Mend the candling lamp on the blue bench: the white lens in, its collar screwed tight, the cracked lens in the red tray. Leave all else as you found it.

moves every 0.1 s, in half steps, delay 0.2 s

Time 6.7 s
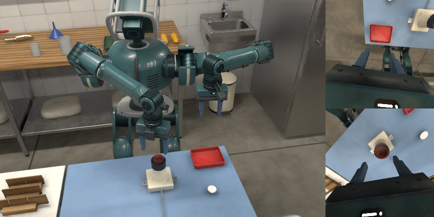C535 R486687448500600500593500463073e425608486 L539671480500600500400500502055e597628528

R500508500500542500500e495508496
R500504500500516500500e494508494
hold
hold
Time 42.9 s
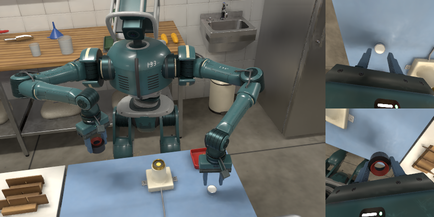C535 R431687457500600500430500429055e363636490 L538716433500600500400500502046e579642493

hold
L500514500500500500503
L498528501e495502496
L498538501
L500536500
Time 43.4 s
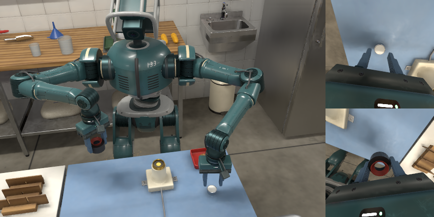C535 R431687457500600500430500429055e363636490 L538719433500600500400500502049e579642492

L501532502
L501522502
L500510500
hold
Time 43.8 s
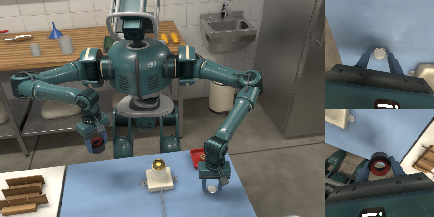C535 R431687457500600500430500429055e363636490 L538725433500600500400500502049e578644492

hold
L500500500500500500481
hold
hold
hold
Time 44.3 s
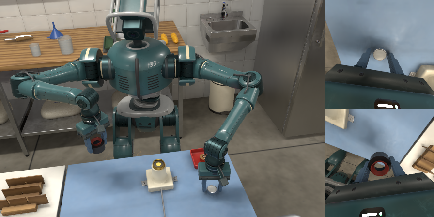C535 R431687457500600500430500429055e363636490 L538726433500600500400500502047e578645491

hold
hold
L500484500
L498464501
L496430500
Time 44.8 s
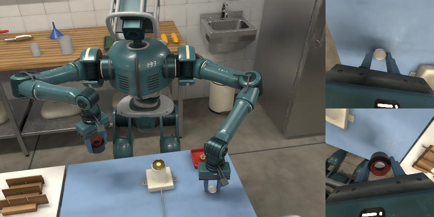C535 R431687457500600500430500429055e363636490 L538726433500600500400500502035e578645491

L489404501
L470392507
L446398518e486452499
L418416526e470452487
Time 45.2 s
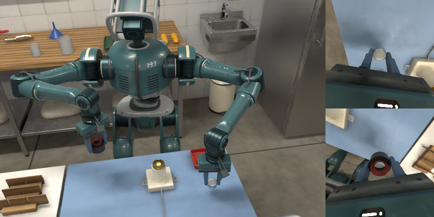C535 R431687457500600500430500429055e363636490 L536710434500600500400500502035e579638494

L396438531
L382462534
L377476537
L379488538e432478462
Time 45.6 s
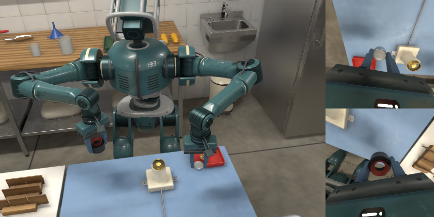C535 R431687457500600500430500429055e363636490 L518694439500600500400500502035e571629489

L381494537e426478465
L408506527
L438516520
L469518510
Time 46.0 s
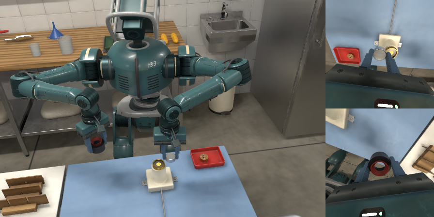C535 R431687457500600500430500429055e363636490 L495692446500600500400500502035e560626483

L488516504
L498510501
L500506500
hold
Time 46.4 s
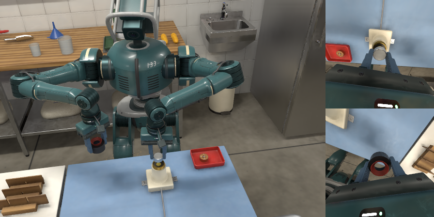C535 R431687457500600500430500429055e363636490 L487695448500600500400500502035e554627480

hold
hold
L502508499
L501516497
L500520500
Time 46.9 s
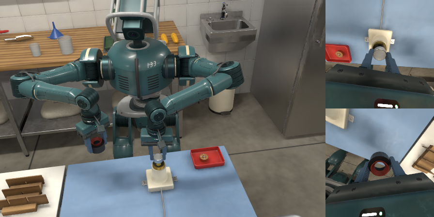C535 R431687457500600500430500429055e363636490 L487696448500600500400500502035e554627480

L500520500
L500516500
L500514500
L500510500
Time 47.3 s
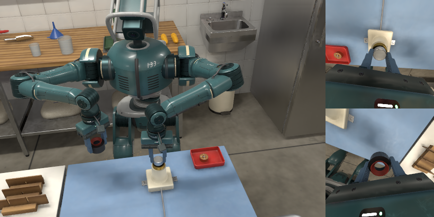C535 R431687457500600500430500429055e363636490 L487700448500600500400500502035e554629479

L500506500
L500504500
hold
hold
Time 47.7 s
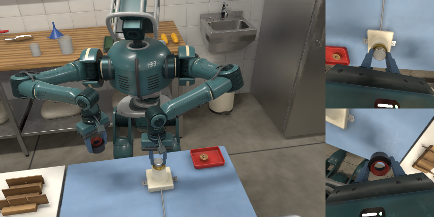C535 R431688457500600500430500429055e363636490 L487701448500600500400500502035e554630479

L500500500
hold
hold
hold
L500500500500500500510
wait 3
L500494500
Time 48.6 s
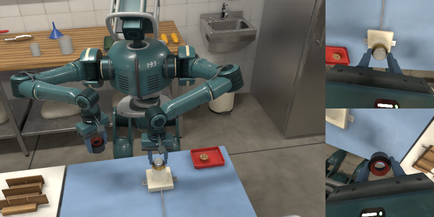C535 R431687457500600500430500429055e363636490 L487701448500600500400500502045e554630479

L500482500
R504500500 L505466502
R519500497 L518452504
R540500494500498500500 L545448512
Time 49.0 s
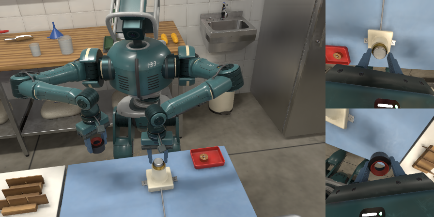C535 R431687457500600500430500429055e363636490 L487699448500600500400500502045e554629479

R572500491 L581458520
R597498486500496500500 L611474529e595494562
R616498483500496500500 L625488535e602504575
R623500484499496498500 L629496537e602518584
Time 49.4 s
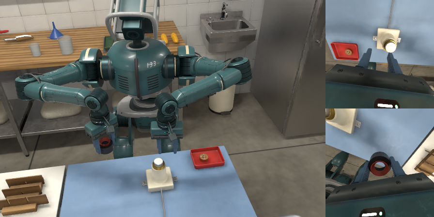C535 R442687456500600500431500428055e370636486 L499690451500600500400500502045e563626485

R627502484499496498500 L634500537e599532592
R622504482 L627500534e583536591
R618508482500496500500 L622500532e570536592
R602516486497496499500 L604502528
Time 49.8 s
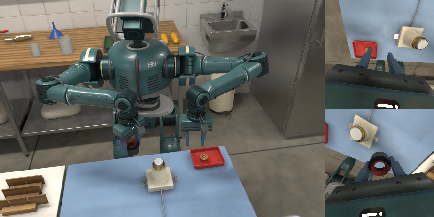C535 R467687452500600501433500426055e392635476 L526689459499600500400499502045e584629502

R574522490497496499500 L574502519
R544524492499496498500 L544500510
R520520494 L520498503
R507514496500498500500 L505500502
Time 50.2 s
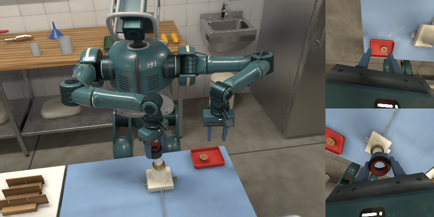C535 R487691450500600500435500424055e413636474 L545689464499600500400499502045e596637519

R502506499
hold
R500500500
hold
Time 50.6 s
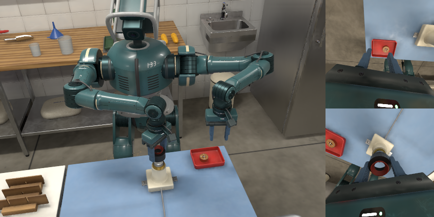C535 R488694450500600500436500423055e417638474 L546689465500600500400500502045e597638521

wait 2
R500512500
R500522500
R498528501
R500526500
R500524500
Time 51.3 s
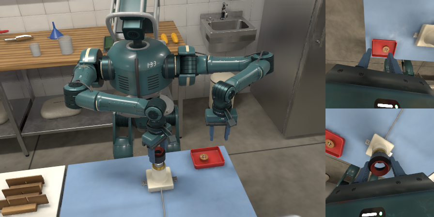C535 R488696450500600500436500423055e417639473 L546689465500600500400500502045e597638521

R500520500
R500516500
R500512500
R500510500
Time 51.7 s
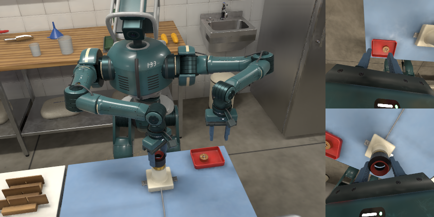C535 R488701450500600500436500423055e416642473 L546689465500600500400500502045e597638521

R500508500
hold
hold
R498502501500528500500
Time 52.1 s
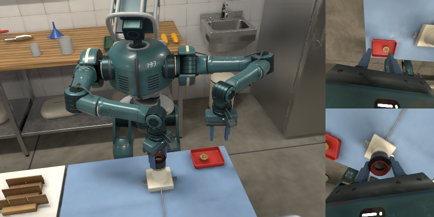C535 R488703450500600500436500423055e416643473 L546689465500600500400500502045e597638521

R498502501500560500500
R498502501500592500500
R498502501498612501500e501486502
R498502501498622501500
